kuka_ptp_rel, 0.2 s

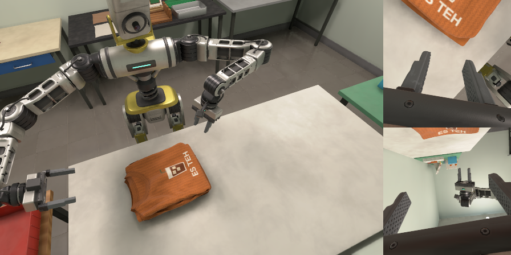R joints 73 59 -80 55 -26 97 -108, 473 -320 274, -10 93 -35, -98 -14 -10, 110. L joints 94 65 -92 129 98 -78 7, 340 183 248, 1 -24 -97, -83 -54 12, 46. Torso joints 483. Base. Camera 862 19 912, -61 14 -78, 27 96 -4

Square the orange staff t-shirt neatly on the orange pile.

R: GRIP(110.0)
L: PTP_REL {A1 -3.18, A2 2.86, A3 -0.86, A4 0.38, A5 -1.75, A6 5.20, A7 3.24}
L: GRIP(37.9)
